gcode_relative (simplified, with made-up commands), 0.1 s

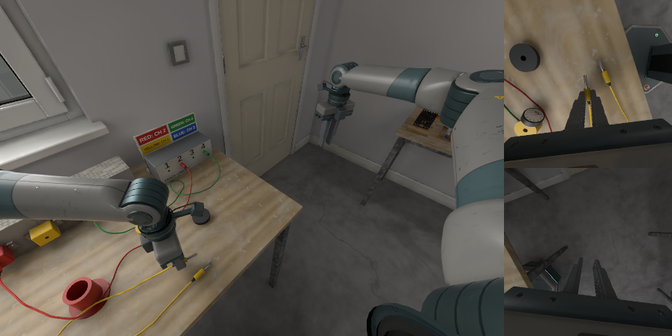R 675 -540 106, 0 0 -100, 0 -100 0, 24. L 423 73 31, 0 0 -100, -99 -17 0, 12. Base. Camera 134 -30 592, 69 -25 -68, -34 -94 0

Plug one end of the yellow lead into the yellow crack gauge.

T2 G91 G1 X2.1 Y9.5 Z10.0 A0.0 B0.0 C4.2 S0.3
